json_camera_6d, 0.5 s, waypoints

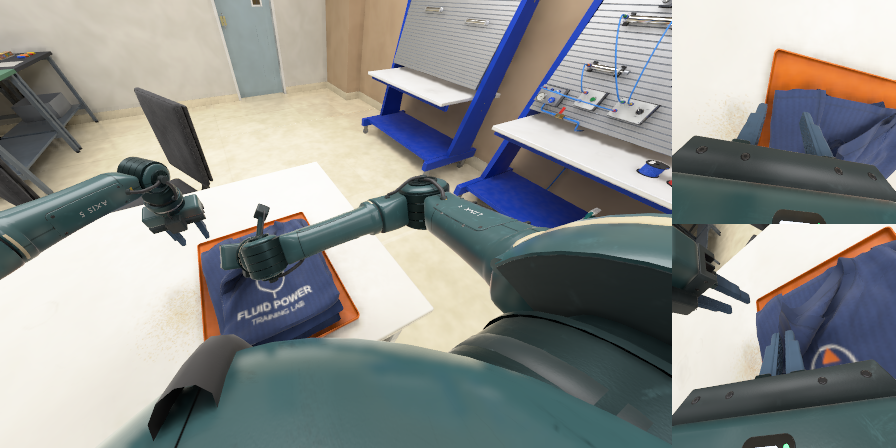R -225 67 541, -53 7 85, 85 -6 53, 6. L -377 34 594, -5 61 79, 90 -32 31, 47. Base. Camera 582, 0 -69 -72
{"right": {"position": [-0.225, 0.067, 0.541], "rotation": [-0.083, -0.996, 0.026, 0.846, -0.057, 0.531], "gripper": 0.006}, "left": {"position": [-0.377, 0.034, 0.594], "rotation": [-0.440, -0.722, 0.533, 0.897, -0.321, 0.306], "gripper": 0.047}, "base": [0.000, 0.000, 0.000]}

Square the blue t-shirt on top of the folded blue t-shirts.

{"right": {"position": [-0.221, 0.071, 0.540], "rotation": [-0.083, -0.996, 0.026, 0.846, -0.056, 0.531], "gripper": 0.006}, "left": {"position": [-0.329, 0.036, 0.630], "rotation": [-0.439, -0.730, 0.524, 0.897, -0.318, 0.309], "gripper": 0.043}, "base": [0.000, 0.000, 0.000]}
